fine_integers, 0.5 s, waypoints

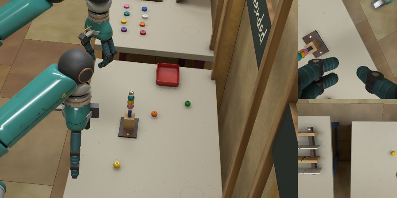R 499 -262 307, 0 0 -100, 0 100 0, 126, tips 0 -75 146, 12 74 147, -12 74 147. L 509 160 240, 0 0 -100, -82 57 0, 23, tips 0 21 146, 12 -19 146, -12 -19 146. Base. Camera 598 -1028 1150, 5 75 -66, 100 1 8
49863,-26174,30668,1,31378,39,12610,0,-7489,14559,1151,7364,14674,-1152,7364,14674,50881,15965,24037,14530,-27813,-5,2302,0,2080,14553,1151,-1932,14635,-1152,-1933,14635,0,0,0

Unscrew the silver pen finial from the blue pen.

49763,-26262,30701,1,31383,38,12610,0,-7487,14559,1151,7361,14675,-1152,7360,14675,50804,15894,24117,14535,-27827,5,2307,0,2135,14567,1152,-1982,14633,-1151,-1983,14633,7338,4725,-2041
